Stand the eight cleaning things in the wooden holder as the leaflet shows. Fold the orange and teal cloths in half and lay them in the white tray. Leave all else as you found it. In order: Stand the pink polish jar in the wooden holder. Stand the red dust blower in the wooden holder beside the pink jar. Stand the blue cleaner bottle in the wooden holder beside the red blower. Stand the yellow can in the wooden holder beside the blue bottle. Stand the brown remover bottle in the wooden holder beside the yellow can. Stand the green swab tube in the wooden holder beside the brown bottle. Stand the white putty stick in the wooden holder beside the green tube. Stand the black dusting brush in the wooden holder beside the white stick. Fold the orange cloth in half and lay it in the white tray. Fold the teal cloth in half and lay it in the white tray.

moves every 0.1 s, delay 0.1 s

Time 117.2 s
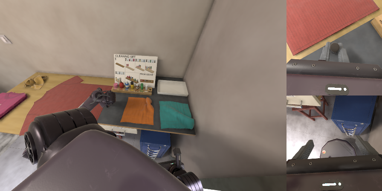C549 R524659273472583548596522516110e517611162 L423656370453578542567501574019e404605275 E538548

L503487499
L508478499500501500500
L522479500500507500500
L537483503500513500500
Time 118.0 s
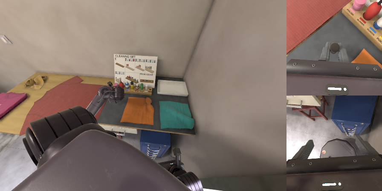C549 R524659274472583548596522516110e517611162 L449646377465578552584501554019e418615282 E538548

L550496522500512499500
L549496522500512500500
L549496522501512500500
L549496523501512499500
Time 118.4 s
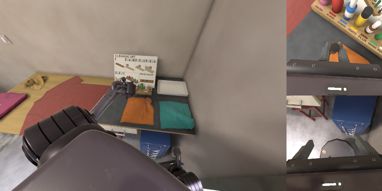C549 R524659273472583548596522516110e517611162 L471645387475578558592502538019e425614298 E538548

L548496523500512499500
L548496524500511499500
L548496525500510499500
L547497526500509499500
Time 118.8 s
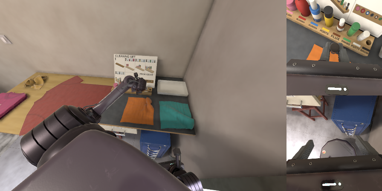C549 R524659273472583548596522516110e517611161 L492643398485578561597501522019e434609313 E538548

L546497528500508499500
L544497528500507499500
L541499525500507499500
L535502521501507499500
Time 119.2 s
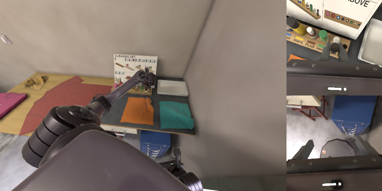C549 R523659273472583548596522516110e517611161 L511643411492578562599501511019e446601325 E538548

L522508513
L509514505
L503510500
hold
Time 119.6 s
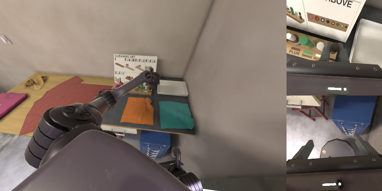C549 R523659273472583548596522516110e517611161 L517648415495578563600500508019e450598328 E538548

L500499498
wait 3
L500499498
hold
hold
L500499498
